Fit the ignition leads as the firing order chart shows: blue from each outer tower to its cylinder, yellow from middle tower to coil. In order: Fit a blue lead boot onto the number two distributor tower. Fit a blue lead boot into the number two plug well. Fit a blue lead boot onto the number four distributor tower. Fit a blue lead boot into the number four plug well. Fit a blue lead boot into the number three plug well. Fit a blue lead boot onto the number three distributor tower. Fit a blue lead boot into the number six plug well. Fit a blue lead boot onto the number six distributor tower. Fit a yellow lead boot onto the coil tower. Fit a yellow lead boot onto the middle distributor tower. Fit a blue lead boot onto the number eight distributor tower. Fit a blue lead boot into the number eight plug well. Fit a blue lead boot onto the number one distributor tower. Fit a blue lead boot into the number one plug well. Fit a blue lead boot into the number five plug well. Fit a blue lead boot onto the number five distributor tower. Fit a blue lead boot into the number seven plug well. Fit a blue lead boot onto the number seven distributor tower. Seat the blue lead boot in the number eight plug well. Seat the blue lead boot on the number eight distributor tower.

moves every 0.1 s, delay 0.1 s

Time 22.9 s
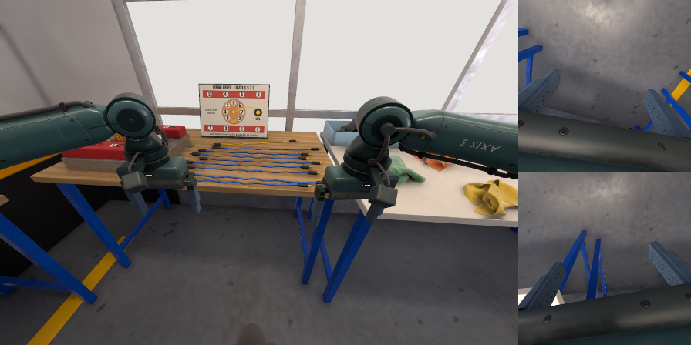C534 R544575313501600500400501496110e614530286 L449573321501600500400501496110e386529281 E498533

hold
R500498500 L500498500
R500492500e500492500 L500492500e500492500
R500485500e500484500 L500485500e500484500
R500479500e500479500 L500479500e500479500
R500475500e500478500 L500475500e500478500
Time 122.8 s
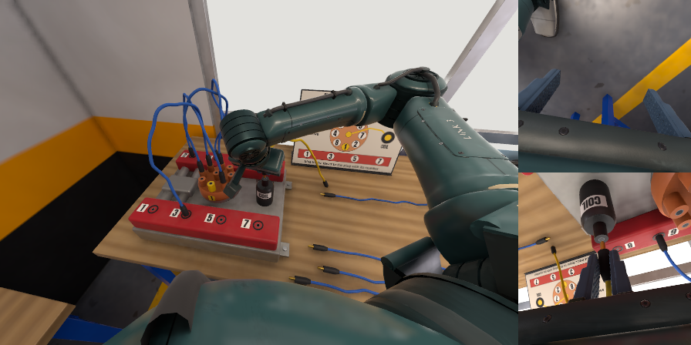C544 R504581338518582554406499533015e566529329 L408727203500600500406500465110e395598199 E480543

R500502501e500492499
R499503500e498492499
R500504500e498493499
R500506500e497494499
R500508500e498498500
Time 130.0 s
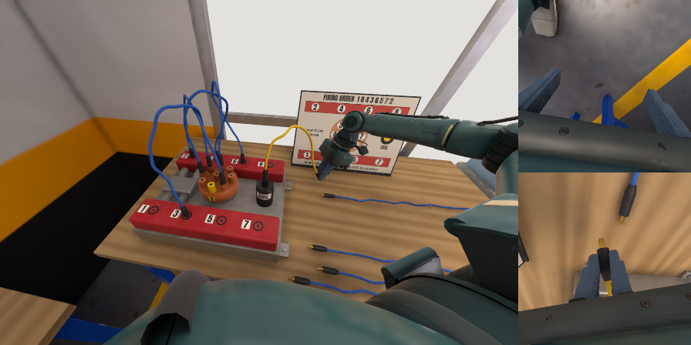C544 R551611362470595491526499403015e609541306 L408728203500600500406500465110e396599199 E480543

R446469488498499505500
R446468490497499509500
R445467490496498512500
R445466491496497513500e482493514
R445468492496497514500e481494514
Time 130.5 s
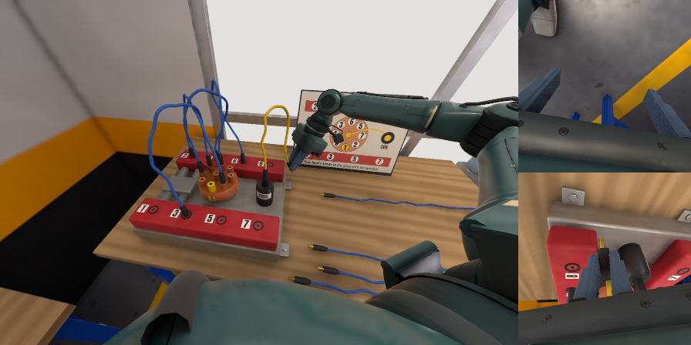C544 R519591355457589485529498404015e599536315 L408727203500600500406500465110e395598199 E480543

R444471492496498515500e480499514
R442476490496498515500e477502515
R440481489496498514500e473503516
R439490489496498513500e468505517
R441498490497499511500
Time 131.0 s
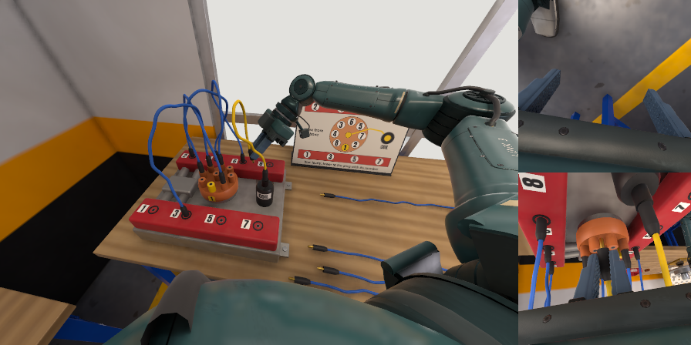C544 R490579350438575477533498406015e588536322 L408727203500600500406500465110e396598199 E480543

R450507491499500507500
R463511492500500504500
R481507496500500502500
R494503499
hold
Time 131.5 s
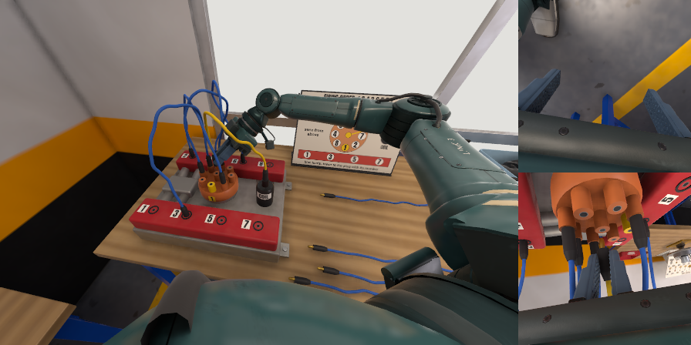C544 R467581345430567473535499406015e574541328 L408727203500600500406500465110e396598199 E480543

hold
hold
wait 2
R500502497
R500504495
R500505496
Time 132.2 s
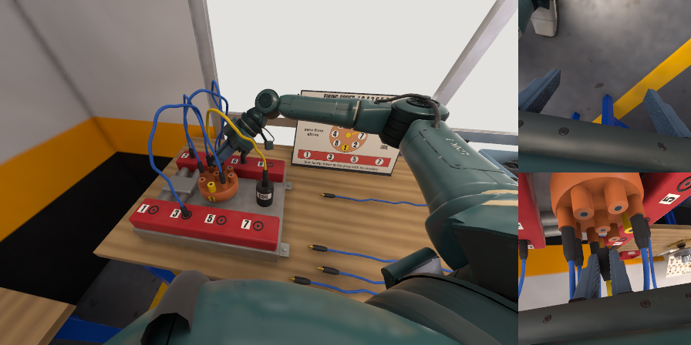C544 R467581344430567473535499406015e574541328 L408727203500600500406500465110e396598199 E480543

R500503499
R500503500
R500505500
R500508500e498500501
R500509501
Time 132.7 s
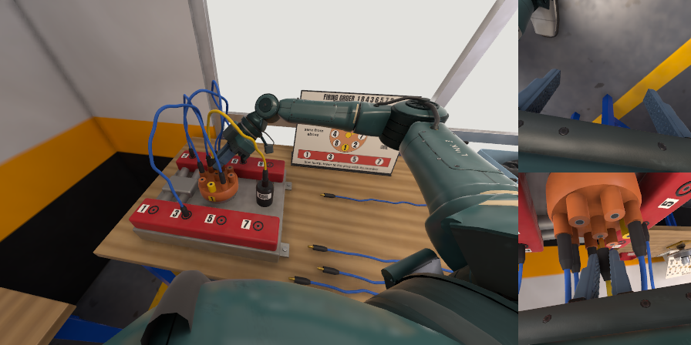C544 R467584343430567473535499406015e574542328 L408727203500600500406500465110e396598199 E480543

R500505500
hold
R500503500
hold
R500504500
R500509500
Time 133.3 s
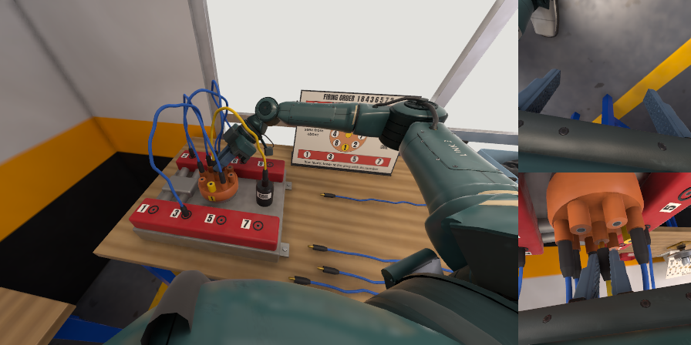C544 R467585344430566473535499406015e574542328 L408727203500600500406500465110e395598199 E480543

R501515500
R501516501
R501518501
R501518501
R501513501
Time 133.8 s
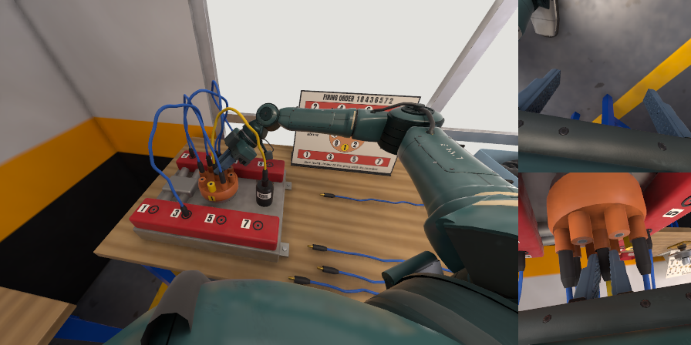C543 R466588344428564473535500406015e574545328 L408727204500600501406500465110e395598200 E480543

R501507501
R500500500
R500499500
hold
hold
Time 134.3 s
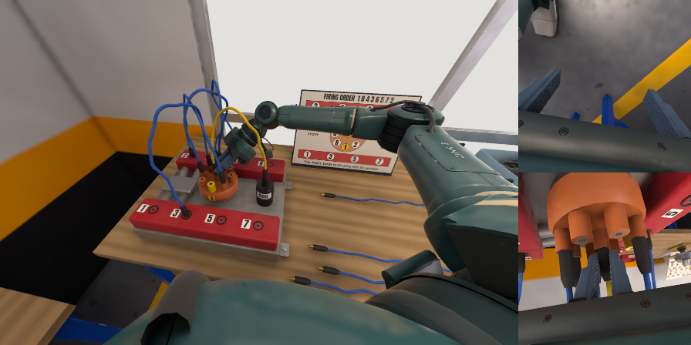C544 R467588343430566473535499406015e574544328 L408727203500600500406500465110e395598199 E480543

R501499500500500500513
hold
hold
hold
R500500501
R509492504
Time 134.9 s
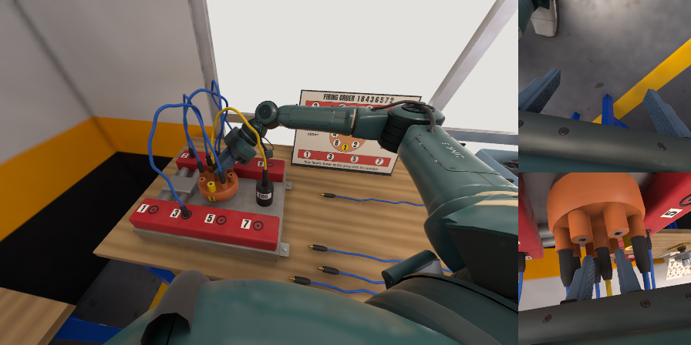C544 R467588343430566473535499406028e574544328 L408727203500600500406500465110e395598199 E480543

R521480508e515488496
R526476512494504499500
R525479515485510497500
R520489517479514495500
R513499517477517494503
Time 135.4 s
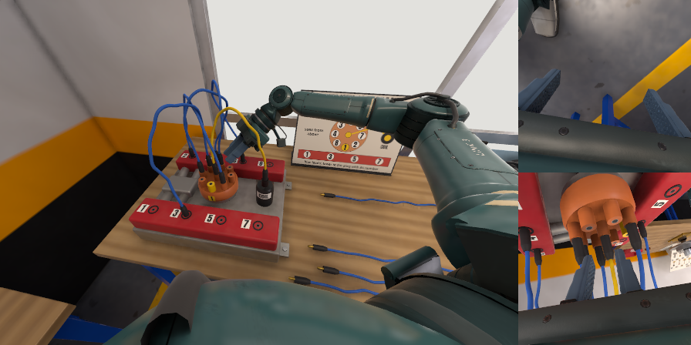C544 R478578350429565471524484404028e581539325 L408727203500600500406500465110e395598199 E480543

R509506514476518494500
R508509512476518494500e498502502
R509511511476519493500
R511511509477520493500
R514512507477520493500e510509495
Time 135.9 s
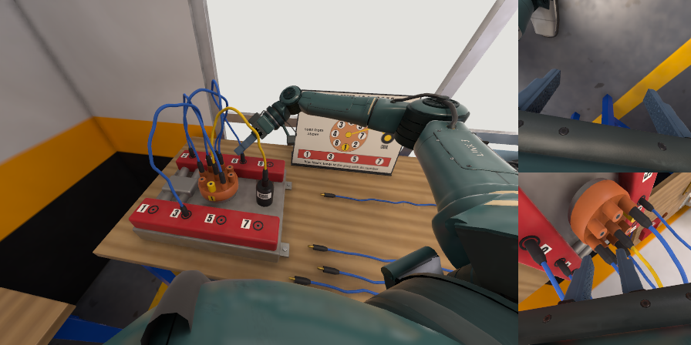C544 R483582357427560468487442420031e581541325 L408727203500600500406500465110e395598199 E480543

R516512505477520493500e510507496
R517512503478520493500
R518512501479521493500e518504491
R521512498479521493500e522506488
R524511496479521493500
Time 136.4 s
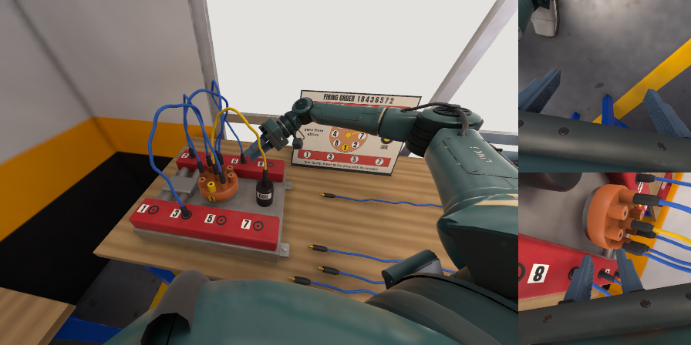C544 R491588359424558473455421457031e587543322 L408727203500600500406500465110e395598199 E480543

R525510493479522493500
R527510490480522493500
R529510488480523493500
R530510486480523494500
R532510483480523494500
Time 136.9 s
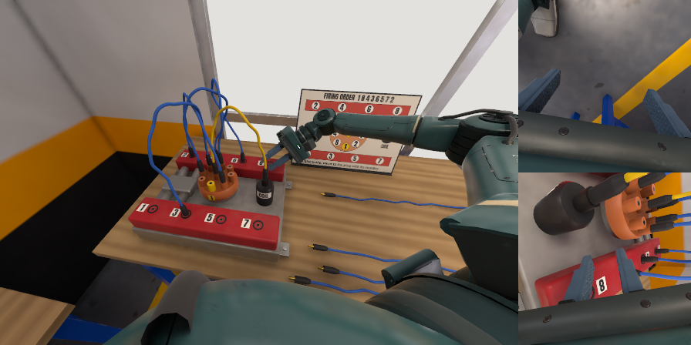C544 R506593355422560483437423512031e601542313 L408726203500600500406500465110e395598199 E480543

R534510480480523494500e528494471
R534509477481523495500e529494467
R535510474481524495500
R536511472481524496500
R536511470481524497500
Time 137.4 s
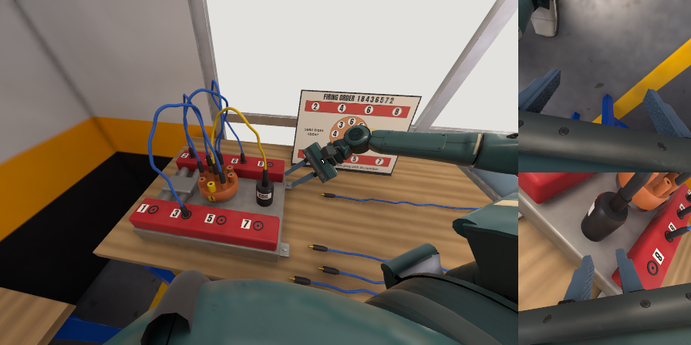C544 R526599341424565496451447569031e620541290 L408727203500600500406500465110e395598199 E480543

R535513466480524497500
R533513465481524497500
R531515464481525498500
R528518464481525499500e508498451
R519525470482523500500
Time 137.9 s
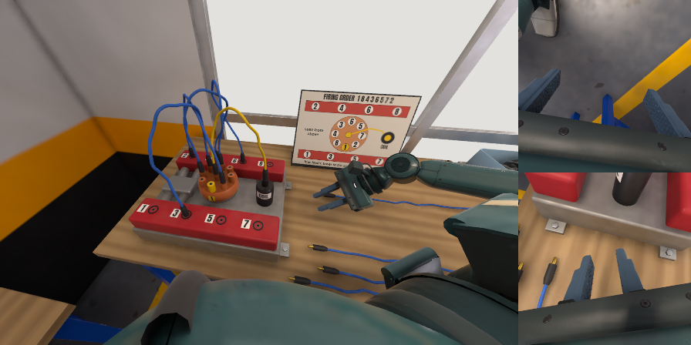C544 R545607323428569507490479597031e629541261 L408727203500600500406500465110e395598199 E480543

R508532479484522501500
R502526487489515501500
R500511494495506501500
hold
hold
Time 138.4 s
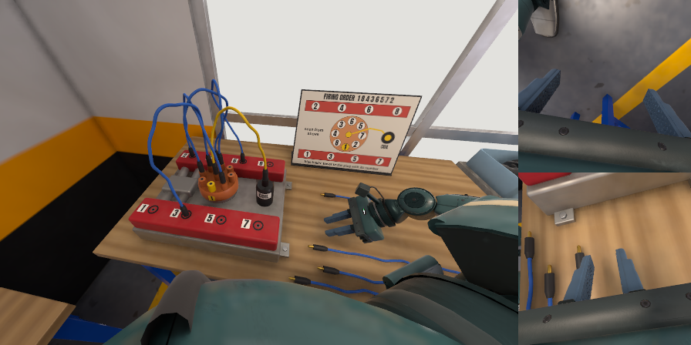C544 R548617314430570512517500598031e629539259 L408727203500600500406500465110e395598199 E480543

R500500501
hold
hold
R500500501
hold
hold
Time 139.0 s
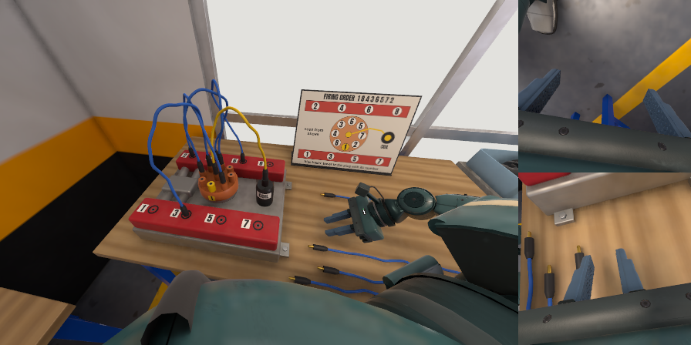C544 R548617314430570512517500599031e629539259 L408727203500600500406500465110e395598199 E480543

hold
B494501500
B481503500
B466506500
B455508500
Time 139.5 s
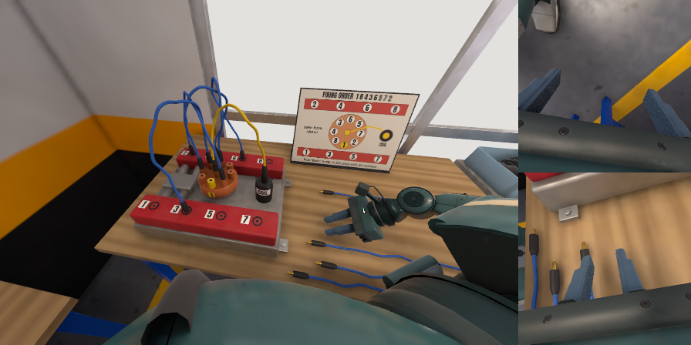C544 R548617314430571512517500599031e629539259 L408727203500600500406500465110e395598199 E480543

R500499499 B451509500
B456508500
B468506500
B484503501
hold
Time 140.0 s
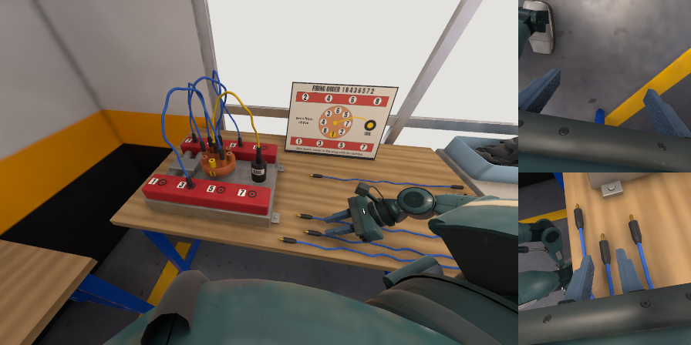C543 R548617315430570513517499599031e629540260 L408727204500600501406500465110e395598200 E480543

hold
hold
hold
hold
hold
R494510501500500500495
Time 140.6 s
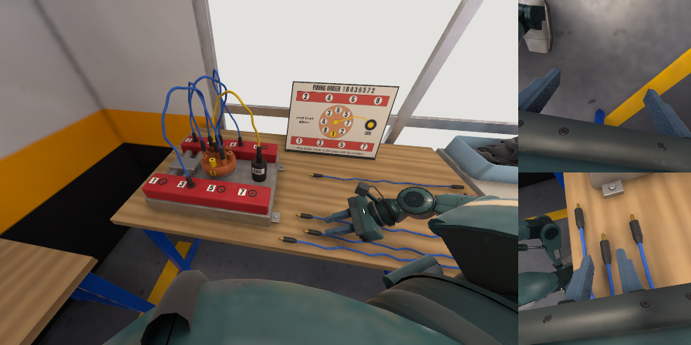C544 R548617315430571512517500599031e629539259 L408727203500600500406500465110e395598199 E480543

R488519501
R486521502500501500500
R487519502
R489515502
R491511502500500500475
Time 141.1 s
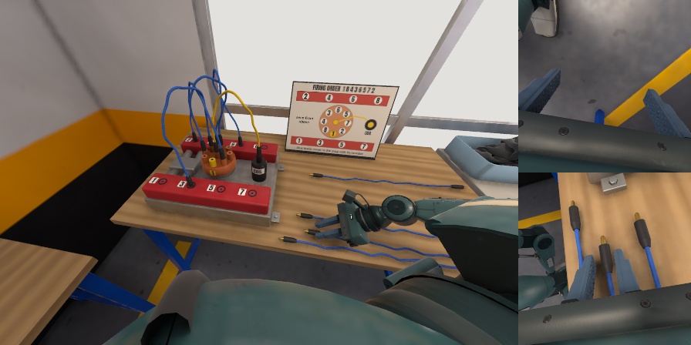C544 R542626315430570513518500598026e628541271 L408727203500600500406500465110e395598199 E480543

R495506501
hold
hold
hold
hold
R494486503501498499500
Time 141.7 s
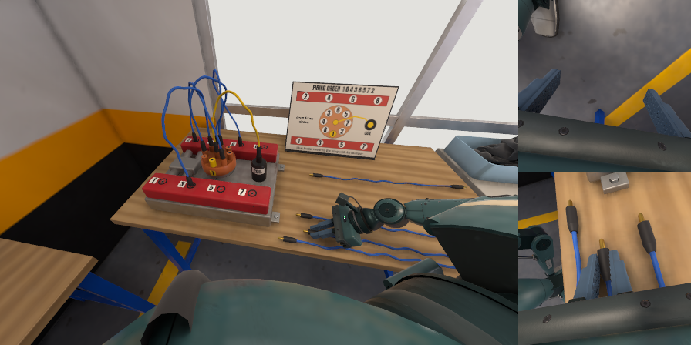C544 R540628316430570513518500598014e627542275 L408727203500600501406500465110e395598199 E480543

R489469508504494497500
R485460517509487492500
R480458526514480489500
R475459530516477487500
R470462528516478487500
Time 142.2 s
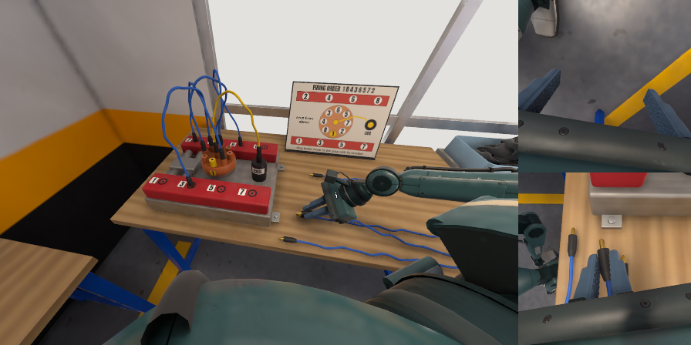C544 R531608326439579509488480597014e624541281 L408727203500600500406500465110e395598199 E480543

R466465525517478487500
R463467523518478487500
R460471521519478487500
R458474518519478487500
R456477516519479488500e456484543
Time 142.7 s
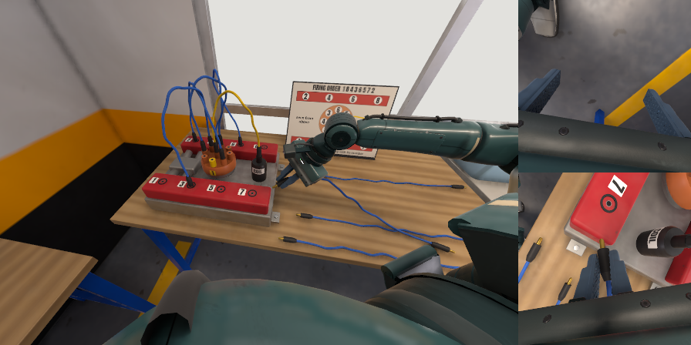C544 R510591338455588516443459571014e607539308 L408727203500600500406500465110e395598199 E480543

R454479514520479487500
R454482513520479487500
R453485513520480487500
R452488514520480487500
R451490515520480486500e441482518
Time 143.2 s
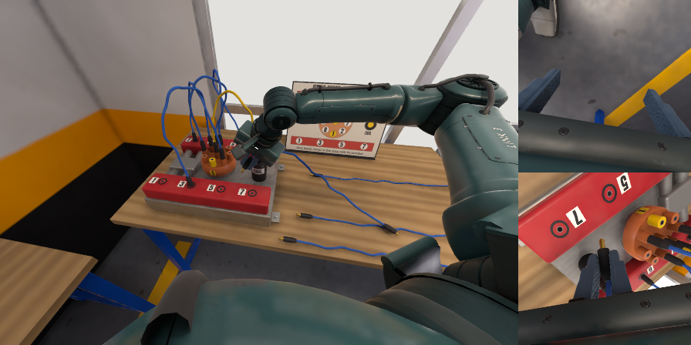C544 R487582345467588533415457530015e584531323 L408727203500600500406500465110e395598199 E480543

R452492517521481486500e442483512
R453494519521481486500e444487507
R455498522521482486500e449493503
R459500526521482485500e451494499
R468503527519484486500e461497497
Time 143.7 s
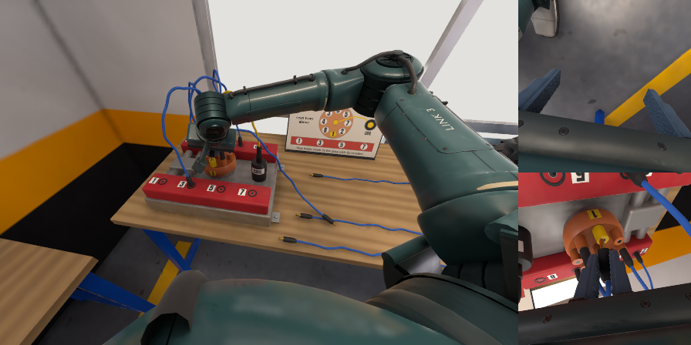C544 R459579358475577558403484479015e547523329 L408727203500600500406500465110e395598199 E480543

R477505526516486488500
R488505516510492493500
R497503506
R501501501
R502500500500500500500
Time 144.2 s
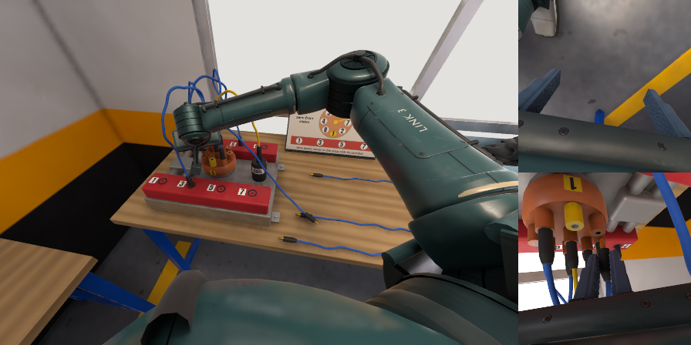C544 R452581365475570567406500466015e539523328 L408727203500600500406500465110e395598199 E480543

R501500500
hold
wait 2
R501503501
R501505501
R501506501
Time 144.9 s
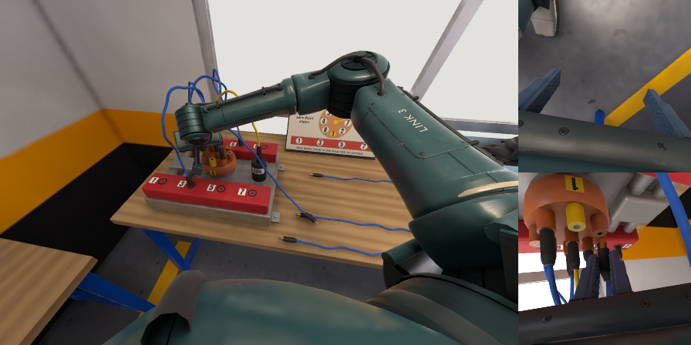C544 R453582365475570567406500466015e540524328 L408727203500600500406500465110e395598199 E480543

R500506500
R500507500
R500508500
R500506500
hold
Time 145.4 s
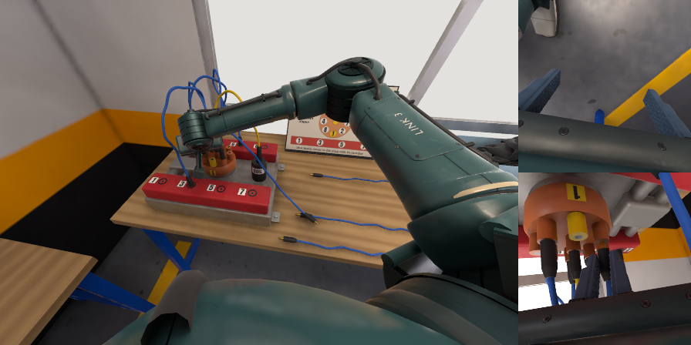C544 R453584365475570567406499466015e539526329 L408727203500600500406500465110e395598199 E480543

hold
hold
R500509500
R500515499499500499500
R500517499
R501518499
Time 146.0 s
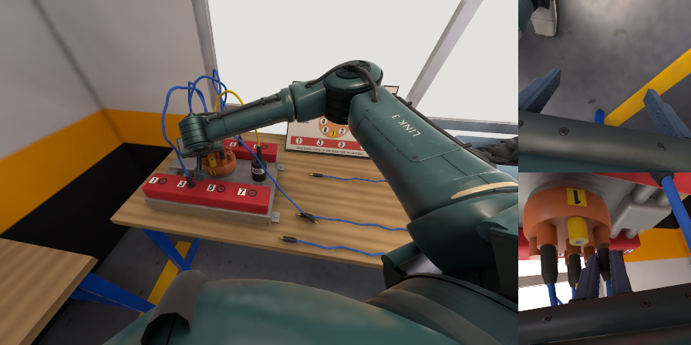C544 R453586365475569568406500466014e539528329 L408727203500600501406500465110e395598199 E480543

R501516499
R501513499e499501500
R500507500
R500501500
R500500500
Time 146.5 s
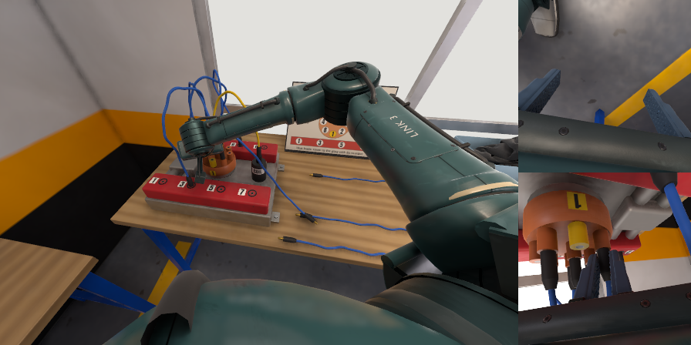C544 R453587365475569568406500466014e539527329 L408727203500600501406500465110e395598199 E480543

hold
hold
R500500500500500500513
hold
hold
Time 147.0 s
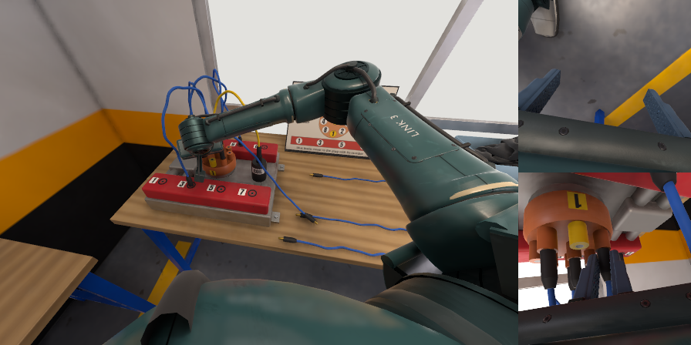C544 R453587365476570567406500466024e539527329 L408727203500600500406500465110e395598199 E480543

hold
R501498498
R505487488
R511477477499499500500
R525485470494494501500e535484500
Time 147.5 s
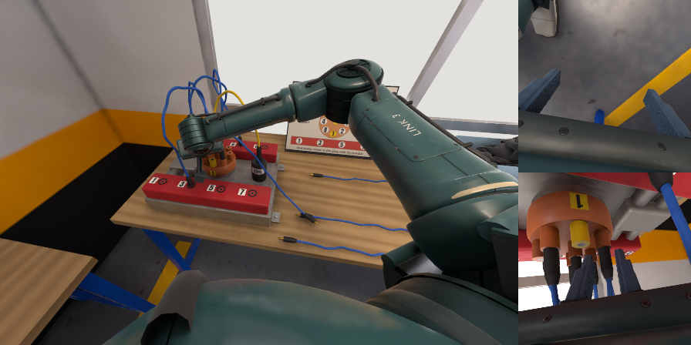C544 R455584361475570567406500465027e542524328 L408727203500600500406500465110e395598199 E480543

R540500468488489501500
R550511468484486499500
R553515468483483495503
R554516468483482491500e556502488
R555517469483481488500e549501485
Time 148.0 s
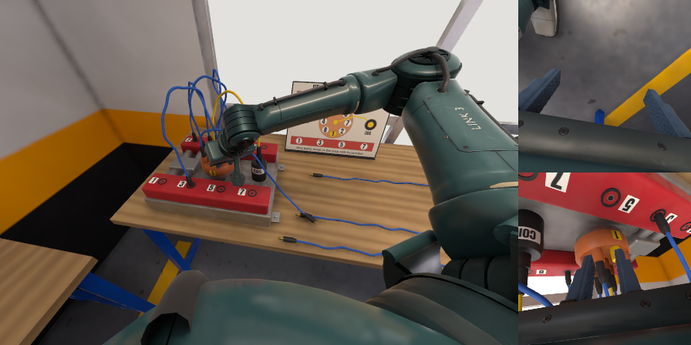C544 R479586344466585540417493445027e574523326 L408727203500600500406500465110e395598199 E480543

R558518471484481484500e540503485
R561520474484482481500e532504486
R562523478484483479500e523505489
R561525483484484477500e514506494
R562529488485486476500e508508497
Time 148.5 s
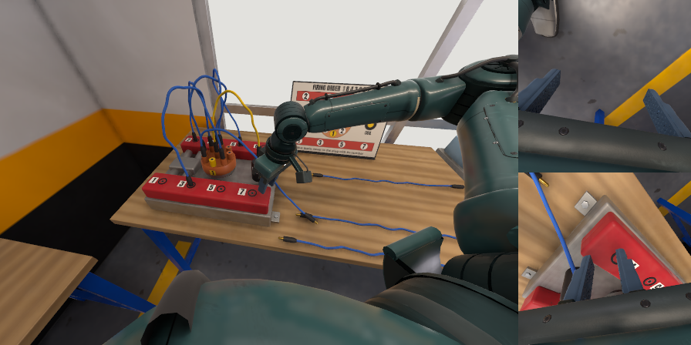C544 R508595331486599508435497424030e589524320 L408727203500600500406500465110e395598199 E480543

R559532493486488477500e503509500
R548531498489491481500
R534527501492494486500
R518516501496497493500
R506505500
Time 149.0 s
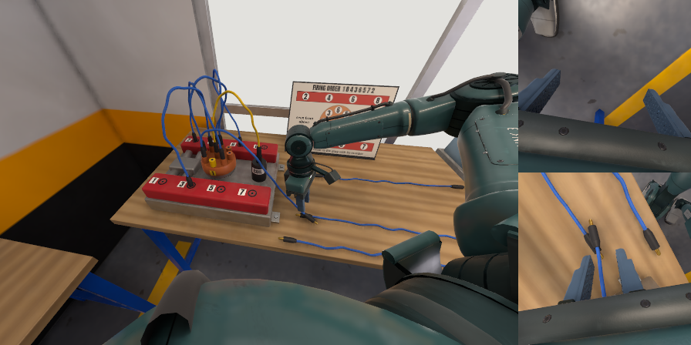C544 R536611328524596485451499413030e591530320 L408727203500600500406500465110e395598199 E480543

R501501500
hold
R501502501500499499495
R506511501500497499500
R510521501501495499500
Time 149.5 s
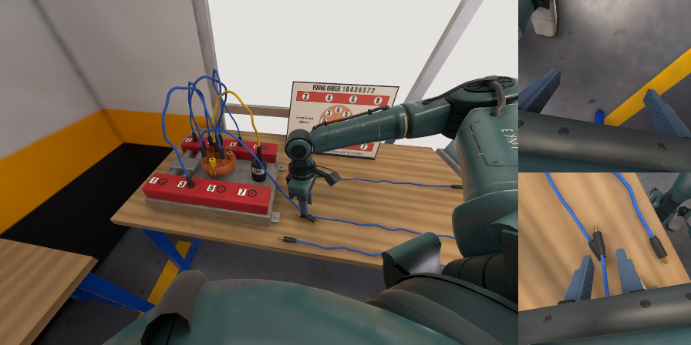C544 R537613328526596486453500412025e591531320 L408727203500600500406500465110e395598199 E480543

R511525500501495499500
R509524499
R507521499500499500500e503516499
R504515499500499500475
R502508499
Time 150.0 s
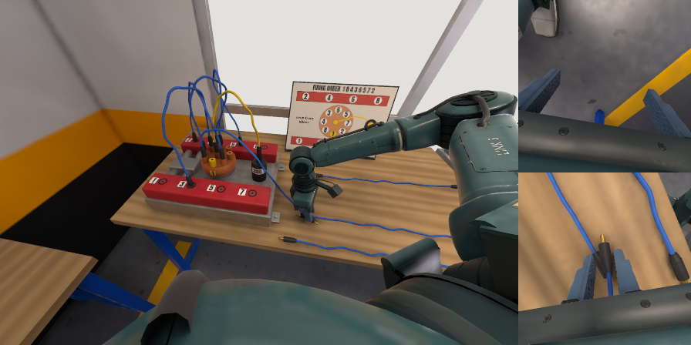C544 R542625328527595488458500409025e592538320 L408727203500600500406500465110e395598199 E480543

hold
hold
hold
hold
R496489505501500502500
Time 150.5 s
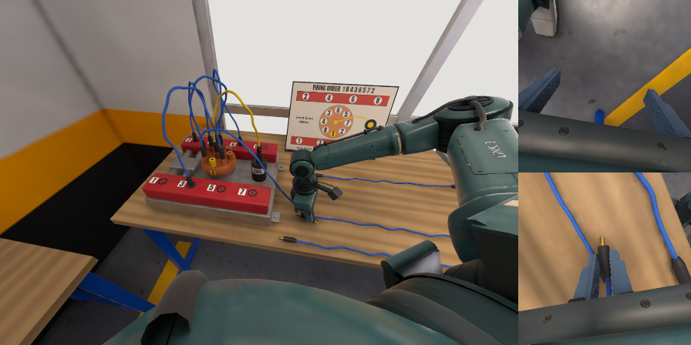C544 R542625328528595488459500409015e592538320 L408727203500600501406500465110e395598199 E480543

R489475513503500506500
R480471529507499514500
R475474546510498521500
R473476554512498524500e511496492
R472476555512498525500e508498494
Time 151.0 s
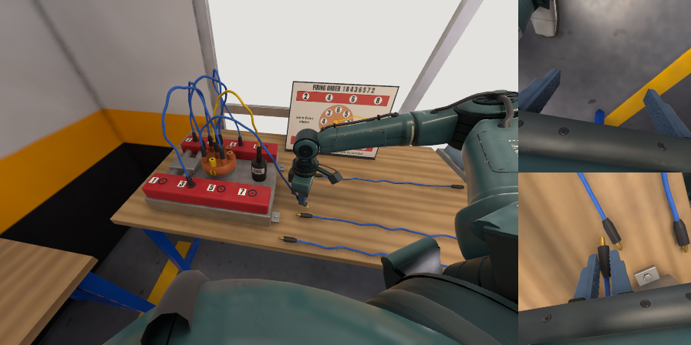C544 R534614340508600497460501408015e597535317 L408727203500600500406500465110e395598199 E480543

R472473555513498527500e508502494
R473471554513498527500e507505495
R473468553513498527500e502507499
R472468552512497527500e497509503
R473473553510497524500e488510509
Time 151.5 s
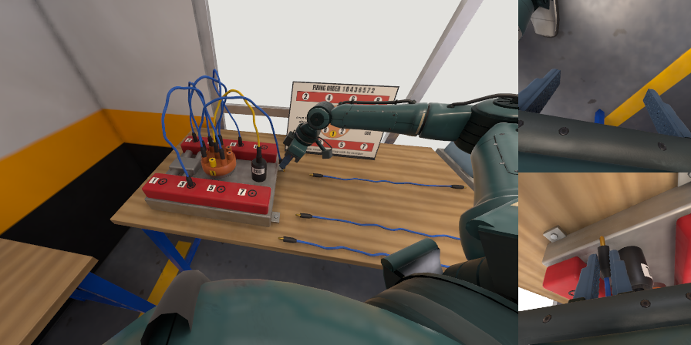C544 R519600370460590518463502407015e599536314 L408727203500600500406500465110e395598199 E480543

R476481553508498520500
R480494545505499513500
R484505534502500506500
R490506518
hold
